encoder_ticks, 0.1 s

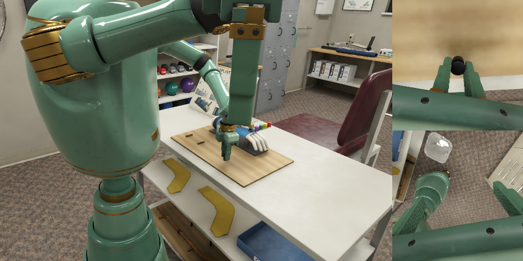R joints 109 -15 68 91 9 153 34, 397 -437 535, 0 0 -100, 0 -100 0, 110. L joints 55 53 -92 105 78 -78 113, 357 263 49, 1 1 -100, 51 -86 0, 21. Torso joints 441. Base. Camera 397 -725 620, -15 89 -42, 98 18 3
3286,1872,2826,3083,2150,3786,2432,110,2673,2647,998,3242,2940,1160,3336,21,441,0,0,2048

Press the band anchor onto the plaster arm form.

3286,1872,2826,3083,2150,3786,2432,110,2683,2729,1010,3269,2969,1170,3263,11,441,0,0,2048
